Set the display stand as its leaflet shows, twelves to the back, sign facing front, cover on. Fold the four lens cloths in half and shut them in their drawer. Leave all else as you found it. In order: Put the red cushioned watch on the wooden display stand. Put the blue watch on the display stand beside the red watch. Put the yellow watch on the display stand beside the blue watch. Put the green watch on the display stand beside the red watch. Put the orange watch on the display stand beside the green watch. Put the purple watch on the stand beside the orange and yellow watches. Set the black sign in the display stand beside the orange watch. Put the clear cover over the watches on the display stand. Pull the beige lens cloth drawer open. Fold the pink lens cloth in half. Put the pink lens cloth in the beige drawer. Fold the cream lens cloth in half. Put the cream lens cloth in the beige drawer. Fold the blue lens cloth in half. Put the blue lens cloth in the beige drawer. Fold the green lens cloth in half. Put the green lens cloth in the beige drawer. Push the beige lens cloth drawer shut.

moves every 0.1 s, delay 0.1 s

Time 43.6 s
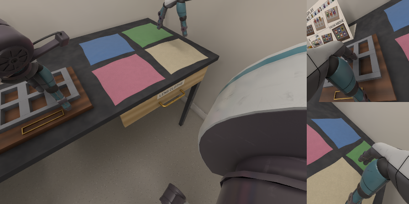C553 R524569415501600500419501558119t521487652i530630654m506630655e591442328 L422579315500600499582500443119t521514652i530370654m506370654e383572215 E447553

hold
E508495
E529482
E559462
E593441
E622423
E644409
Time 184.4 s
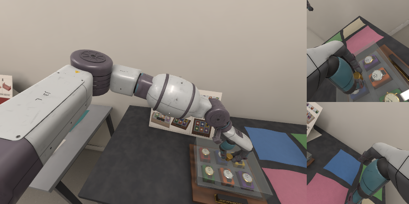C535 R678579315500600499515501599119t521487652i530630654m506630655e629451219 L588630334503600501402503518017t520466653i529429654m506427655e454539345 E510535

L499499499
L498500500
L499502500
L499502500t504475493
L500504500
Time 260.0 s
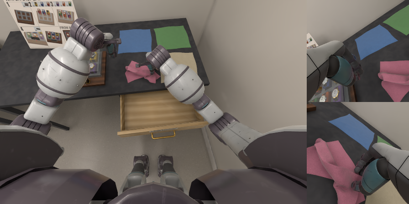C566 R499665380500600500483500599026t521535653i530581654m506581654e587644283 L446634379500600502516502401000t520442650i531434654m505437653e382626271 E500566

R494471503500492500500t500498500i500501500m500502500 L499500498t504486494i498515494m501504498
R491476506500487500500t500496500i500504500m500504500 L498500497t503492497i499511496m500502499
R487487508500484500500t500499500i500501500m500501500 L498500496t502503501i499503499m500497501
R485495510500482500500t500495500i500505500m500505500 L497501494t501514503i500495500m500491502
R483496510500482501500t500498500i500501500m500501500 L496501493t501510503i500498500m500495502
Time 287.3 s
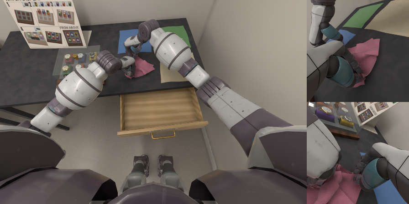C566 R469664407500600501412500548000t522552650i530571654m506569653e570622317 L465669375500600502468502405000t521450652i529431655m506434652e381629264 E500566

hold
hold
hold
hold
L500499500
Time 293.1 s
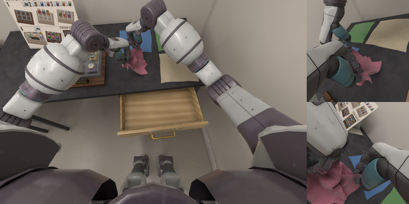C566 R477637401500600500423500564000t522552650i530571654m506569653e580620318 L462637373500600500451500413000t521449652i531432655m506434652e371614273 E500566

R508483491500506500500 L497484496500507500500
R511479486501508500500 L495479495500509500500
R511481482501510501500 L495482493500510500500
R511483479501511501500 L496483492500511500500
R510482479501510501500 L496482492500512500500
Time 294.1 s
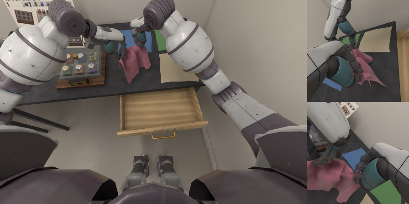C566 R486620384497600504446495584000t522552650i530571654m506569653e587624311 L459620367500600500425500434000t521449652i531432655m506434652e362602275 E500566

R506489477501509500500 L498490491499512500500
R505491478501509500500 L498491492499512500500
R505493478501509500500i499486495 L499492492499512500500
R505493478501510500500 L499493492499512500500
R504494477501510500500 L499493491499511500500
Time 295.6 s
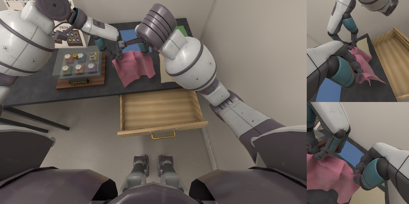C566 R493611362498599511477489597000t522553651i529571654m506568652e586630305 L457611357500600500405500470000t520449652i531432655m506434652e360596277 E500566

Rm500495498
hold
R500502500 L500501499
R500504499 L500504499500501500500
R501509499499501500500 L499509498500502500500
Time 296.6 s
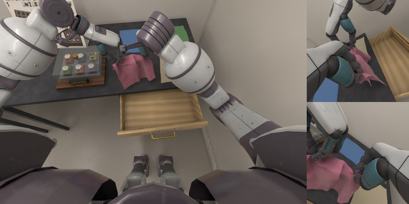C566 R493617361498600508479492597000t522553651i529571654m506568653e587632302 L457617356500600500404500473000t520449652i531432655m506434652e359598275 E500566

R499516510498501500500 L498516508
R498517514 L497517514
R498517517499500499500 L497518517
R498517517499500499500 L497518517
R498517517499500500500 L497517517
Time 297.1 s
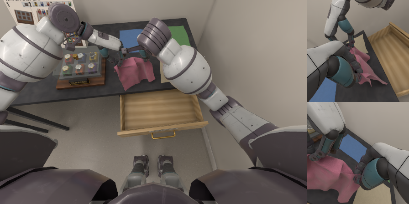C566 R492626366499600505480495598000t522553651i529571654m506568653e587634300 L456626360500600499403500475000t519448651i531432655m506437651e361601275 E500566

R498518518499500500500e501499501 L497517517
R498519520499500500500e500498503 L497518520
R498519523499500500500 L497519522501500500500
R497519524499500501500 L496520523
R497518524499500501500 L496519523
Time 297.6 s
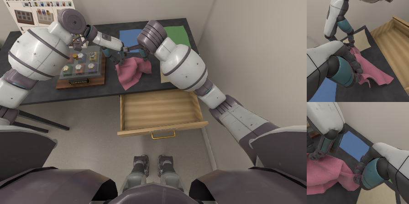C566 R491635376500600502480498598000t522553651i529571654m506568653e586633301 L454635370500600499403500475000t519447651i531432655m506437651e365605278 E500566

R498519523499500500500 L496519523
R498519522 L496519523
R497519522500500500500 L496520522
R497520521 L496520521
R497520521 L497519521
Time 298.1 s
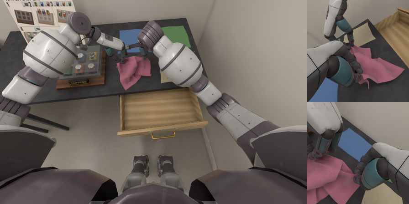C566 R489645388501600500480500598000t522553651i529571654m506568653e583633303 L451645382500600499403500475000t519447651i531432655m506437651e371608283 E500566

R497519521 L496518521
R497518521 L497519521
R498518520 L496519519
R498517517 L497517517
R499515515e497497503 L497515515
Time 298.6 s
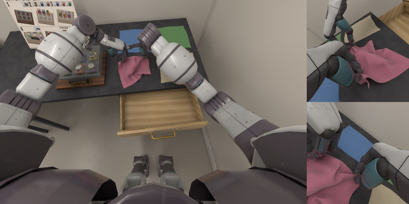C566 R487655399501600500480500598000t522553651i529571654m506568653e579632304 L449655392500600499403500475000t518447651i531432655m506437651e378611289 E500566

R499515513e498497503 L498514513
R499514512 L498514512
R498515510 L498515511
R498512510 L498512510
R499508507 L498507507
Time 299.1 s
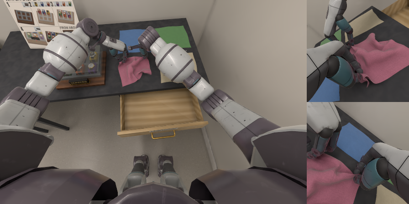C566 R487663406500600500480500598000t522553651i529571654m506568653e577631306 L448663400500600500403500475000t518447651i531432654m506436651e383612293 E500566

R500504503 L499504504
R500501501
hold
R500500500
hold
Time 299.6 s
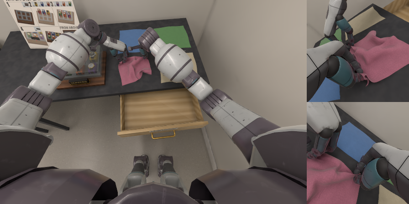C566 R486665408500600500480500598000t522553651i529571654m506568653e576631307 L447665402500600500403500475000t518447651i531432654m506436651e384612294 E500566

R500500499 L500499500
R500497498 L500497498
R501492494 L501492494
R501485489 L502485488
R501479484 L503479484
R501476482 L503476482
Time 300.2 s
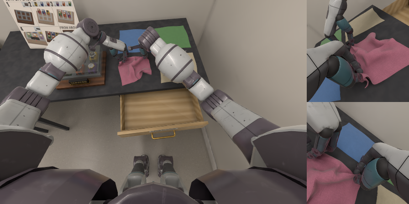C566 R487662406500600501480499598000t522553651i529571654m506568653e577632306 L448662399500600500403500475000t518447651i531432654m506436651e382612292 E500566

R501476481 L503476482
R501476481 L504476481
R502475479 L504475479
R504473474500500500500e510500498 L504473475
R504472469e512500496 L504471471
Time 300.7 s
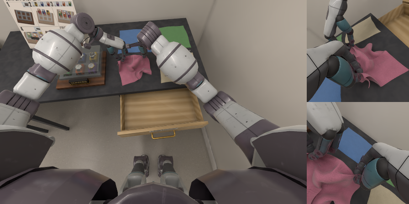C566 R487650396500600501480499598000t522553651i529571654m506568653e580632304 L450649390500600501403500475000t518447651i531432654m506436651e375609287 E500566

R504472467501500500500e510501495 L504471468
R505472467e509501495 L504470468
R505474466501500500500 L505472469
R505476467501500500500 L504474471
R505480467501500500500 L504478473
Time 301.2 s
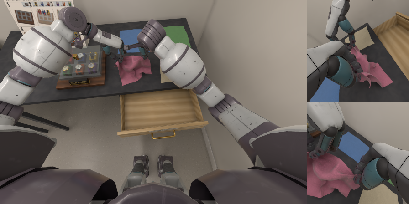C566 R490635379499600504480496598000t522553651i529571654m506568653e586633301 L453634374500600501403500475000t518447651i531432654m506436651e367605280 E500566

R505484467501500500500 L503481474
R504486466501500500500 L503482475
R504487467501500500500 L503482475m500503499
R504488469502500500500e506502494 L503484476
R503492474e505501496 L503488480
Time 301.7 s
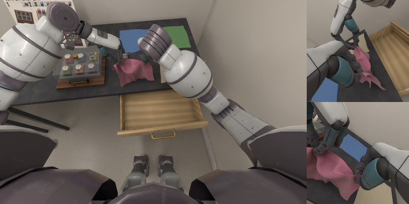C566 R493626362498600507480492598000t522553651i529571654m506568653e589636296 L455624360500600501403500475000t518447651i531432654m506436652e360601274 E500566

R502496486 L502494490
L500498498i498517493
R500500501
hold
hold
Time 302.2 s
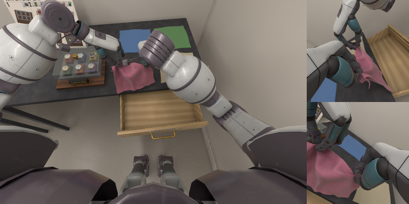C566 R494624355498600509480491598000t522553651i529571654m506568653e591636294 L456620355500600500403500475000t517447651i530432655m506436652e358599272 E500566

hold
L501499499
hold
hold
hold
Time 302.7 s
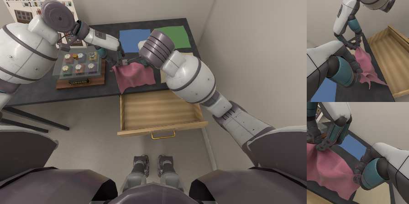C566 R494624355498600508480491598000t522553651i529571654m506568653e591636295 L456620355500600500403500475000t517447651i530432655m506436652e358599272 E500566

hold
hold
hold
hold
hold
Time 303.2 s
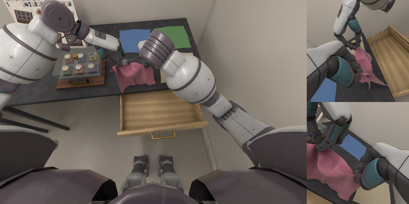C566 R494624355498600508480491598000t522553651i529571654m506568653e591636295 L456620355500600500403500475000t517447651i530432655m506436652e359599272 E500566

hold
hold
hold
hold
hold
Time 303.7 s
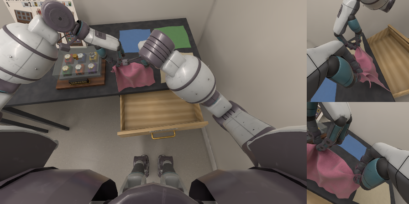C566 R494624355498600508480491598000t522553651i529571654m506568653e591636295 L456620355500600500403500475000t517447651i530432655m506436652e359599272 E500566

hold
hold
hold
hold
hold
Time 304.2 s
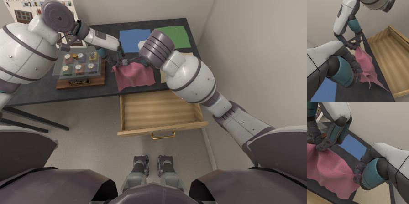C566 R494624355498600508480491598000t522553651i529571654m506568653e591636295 L456620355500600500403500475000t517447651i530432655m506436652e359599272 E500566

hold
hold
hold
hold
hold
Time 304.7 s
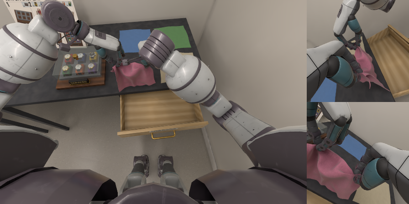C566 R494624355498600508480491598000t522553651i529571654m506568653e591636295 L456620355500600500403500475000t517447651i530432655m506436652e359599272 E500566

hold
hold
hold
hold
hold
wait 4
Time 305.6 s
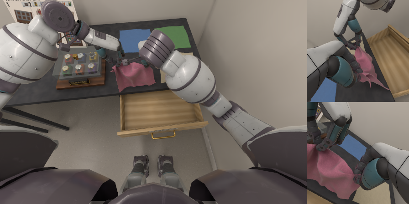C566 R494624355498600508480491598000t522553651i529571654m506568653e591636295 L456620355500600500403500475000t517447651i530432655m506436652e359599272 E500566

hold
hold
hold
hold
R500501500
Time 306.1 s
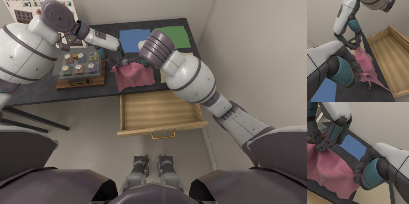C566 R494624355498600508480491598000t522553651i529571654m506568653e591636295 L456620355500600500403500475000t517447651i530432655m506435652e359599272 E500566

R500502500 L500501501
R500504501 L500503501
R500506501 L500505502
R500508501499500500500 L500506502
R499508501 L499506502
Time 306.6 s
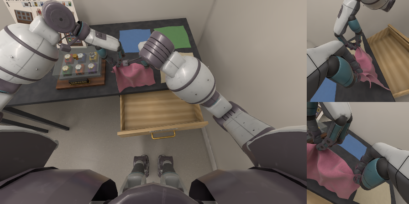C566 R494626355498600508480492598000t522553651i529571654m506568653e591636294 L456621355500600500403500475000t517447651i530432655m506435653e359599272 E500566

R499508503 L499506503
R499509504 L499508505
R499510509499500500500 L498510509
R499511513 L498512513
R498511517 L498513516
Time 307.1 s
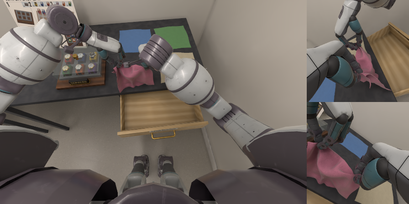C566 R494630357499600507480493598000t522553651i529571654m506568653e592637293 L455625358500600500403500475000t517447651i530432655m506435653e360601272 E500566

R498512517499500500500 L497514517
R498512518 L497514517
R498512519 L497514518
R497514521499500500500 L497516519
R497516523e497496507 L496519522
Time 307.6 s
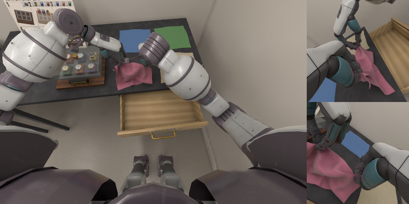C566 R492637366499600505480495598000t522553651i529571654m506568653e590637294 L454632366500600500403500475000t517447651i530432655m506435653e364604276 E500566

R497518525499500500500 L496521523
R497519526499500500500 L496521523
R497519526 L496520523
R496518526499500500500 L496520523
R496518524 L496520522
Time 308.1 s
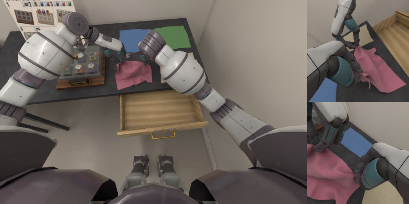C566 R490646379500600502480498598000t522553651i529571654m506568653e587635297 L451643378500600499403500475000t517447651i530432655m506435653e369607281 E500566

R497518523 L496521521
R498519522500500500500 L497522520
R497519522 L497521520
R497518521500500500500 L497520520
R497518520 L496520519
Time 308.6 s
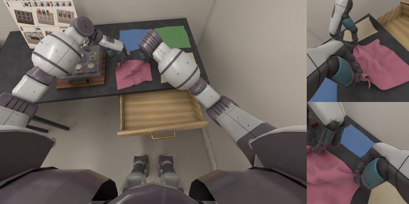C566 R488655391500600500480500598000t522553651i529571654m506568653e583634300 L449654389500600499403500475000t517447651i530432655m506435653e376611286 E500566

R498515518 L497517516
R498513514e497497505 L497514513
R499510511 L498511510
R499509510 L498510509
R499508509 L498510509
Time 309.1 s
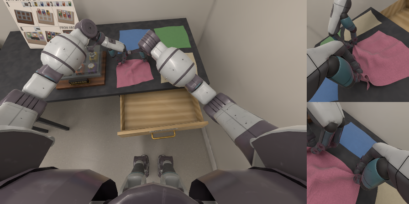C566 R487663400500600500480500598000t522553651i529571654m506567653e580633303 L447662397500600500403500475000t517446651i530432655m506435653e381612290 E500566

R499507509 L498509509
R499506507 L499507506
R500504504 L500504503
hold
hold
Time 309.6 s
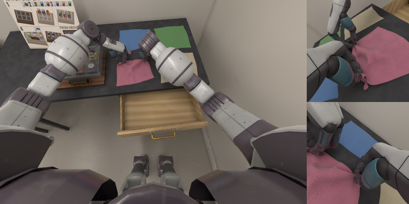C566 R487667403500600500480500598000t522553651i529571654m506567653e578633304 L446666400500600500403500475000t517447651i530432655m506435653e384613293 E500566

hold
hold
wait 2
L499500501
hold
hold
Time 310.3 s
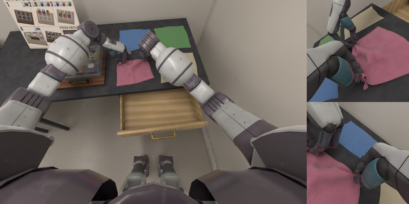C566 R487667403500600501480499598000t522553651i529571654m506567653e578633304 L446666400500600500403500475000t517446651i530432655m506435652e384613293 E500566

R500500500499500500500
hold
hold
L500501501
L500501502500501500500
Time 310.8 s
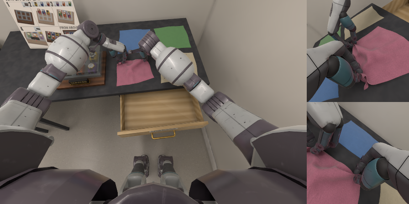C566 R487667403500600500480500598000t522553651i529571654m506567652e578633304 L446666400500600500403500475000t517446651i530432655m506435652e384613293 E500566

L499501504500502500500
L498501506500503500500
L498501507500503500500
L499501507500502500500
L499500505500502500500
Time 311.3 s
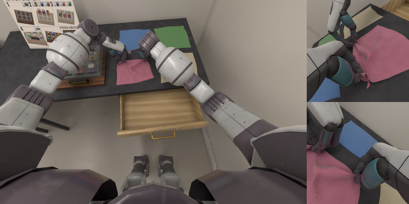C566 R487667403500600500480500598000t522553651i529571654m506567652e578633304 L445667403500600500402500479000t517446651i530432655m506435652e385613295 E500566

L499501503
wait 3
Lt507481493
Lt506491497i500509496m500498500
Lt505509501i500494499m500487501
Lt504522502i500483500m500481502
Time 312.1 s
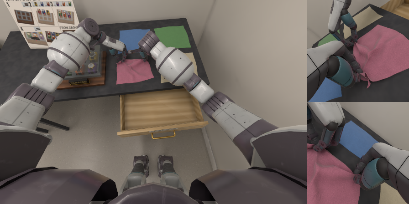C566 R487666403500600500480500598000t522553651i529571654m506567652e578633304 L445667404500600500402500480000t517446651i530432655m506434653e386612297 E500566

Lt504525503i499482501
Lt501516502m500491501
Li500496500
Lt500501500
hold
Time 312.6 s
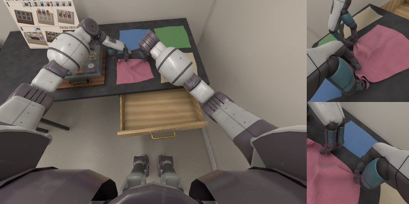C566 R487667403500600500480500598000t522553651i529571654m506567652e578633304 L445667404500600500402500480036t522470654i529414655m506415655e386612297 E500566

Lt500499500
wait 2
L500498500t500501500m500499500
L500494500500498500500i500499500
L499487499500496500500t500504500i500496500m500496500
L498481498500495500500t500501500i500499500m500499500
L498478498500493500500t500504500i500497500m500496500
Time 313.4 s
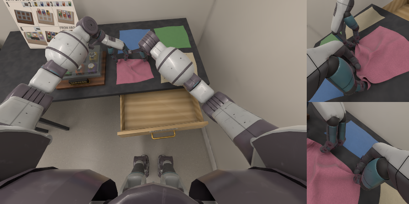C566 R487667403500600500480500598000t522553651i529571654m506567652e578633304 L445663404500600500403500476040t522472653i530412655m506412655e385612296 E500566

L498479497500492500500t500501500i500499500m500499500
L497484495500489500500t500504500i500496500m500496500
L497488492500486500500t500501500i500499500m500499500
L496492490500483500500t500504500i500496500m500496500e483499481
L497493490500483499500t500501500i500499500m500499500e483499480
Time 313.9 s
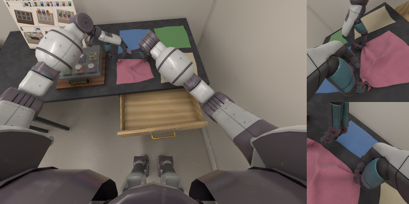C566 R487667403500600500480500598000t522553651i529571654m506567652e578633304 L443655401500600500409500458046t521475653i530409655m506408655e379610291 E500566

L497494490500483499500t500504500i500496500m500496500
R500501500 L497494490500483499500t500501500i500499500m500499500
L496494490500482500500t500504500i500496500m500497500
L497493490500482500500t500501500i500499500m500500499
L497494490500483500500t500504500i500496500m500496500
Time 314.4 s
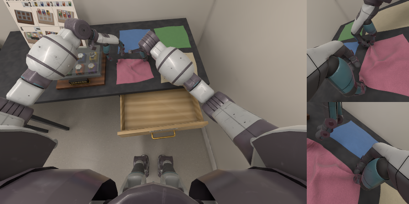C566 R487667404500600500480500598000t522553651i529571654m506567652e578633304 L442652396500600499428500431054t521479653i530404655m506405655e372610281 E500566

L497494490501483500500t500501500i500499500m500499500
L497496490500483500500t500504500i500497500m500496500
L498497491500483500500t500507500i500494500m500494500
L499500492500483500500i500494500m500494500
L501503493500483500500m500496500
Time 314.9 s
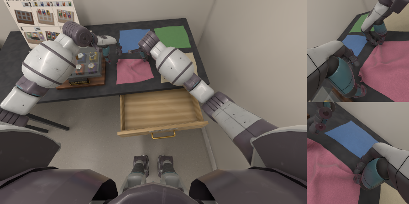C566 R487667404500600500480500598000t522553651i529571654m506567652e578633304 L441649391501600500452500412066t521485653i530399655m506399654e369612274 E500566

L502506493500483500500
L502506494500483501500
L502506493500483501500
L502505493500483501500
L502506493500483501500
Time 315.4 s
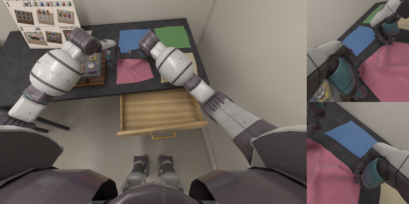C566 R487667404500600500480500598000t522553651i529571654m506567652e578633304 L441652388501600500482500402071t521487653i530397655m506396654e372618269 E500566

L502505494500484500500
L502504496500489500500
L501502498500494501500
hold
hold
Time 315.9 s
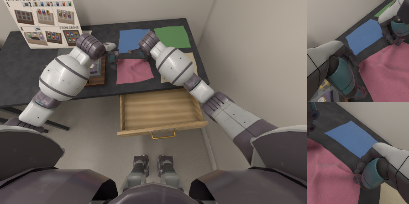C566 R487667404500600500480500598000t522553651i529571654m506567652e578633304 L442654385501600500503500400071t521487653i530397655m506396654e377624267 E500566

hold
L501502500501499500500
L502505501502498500500
L504511504506497500500
L506516506510495501500
L508520506512494501500
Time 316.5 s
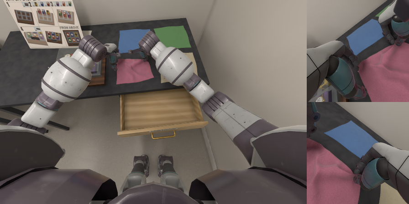C566 R487667404500600500480500598000t522553651i529571654m506567652e578633304 L443656387500600504505504400071t521487653i530396655m506396654e379626266 E500566

L508519505512494501500
L505516504509496501500
L503514502505498500500
L500510501
L500509499e499500498
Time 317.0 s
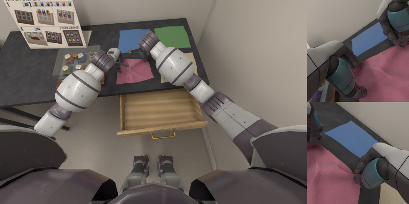C566 R487666404500600500480500598000t522553651i529571654m506567652e578633304 L445664390497598520513520403071t521488653i530396655m506396654e385633259 E500566

L500505500
L500504500
hold
L500504500
Lt501501500
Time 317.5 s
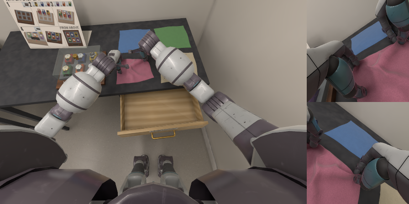C566 R487667404500600500480500598000t522553651i529571654m506567652e578633304 L445666390498598520513520403071t521487653i530396655m506396654e385633258 E500566

hold
hold
Lt501502500
hold
hold
hold
hold
Lt502502500
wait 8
Lt502502501
hold
hold
L501503498
L501503496
L502503495t502503500
